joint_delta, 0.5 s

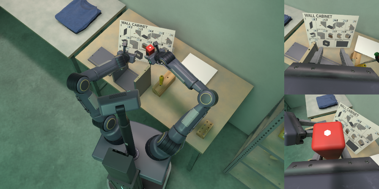R joints 11 46 67 87 125 -45 3, 536 93 420, 38 65 -66, 86 -51 0, 42. L joints -13 7 -4 114 112 -22 58, 536 218 377, 76 2 -65, 3 -100 0, 50. Torso joints 570. Base. Camera -422 -298 1924, 41 20 -89, 36 -93 -4

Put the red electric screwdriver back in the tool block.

R501498501502500500501490 L500498500501500499501500 B576429589
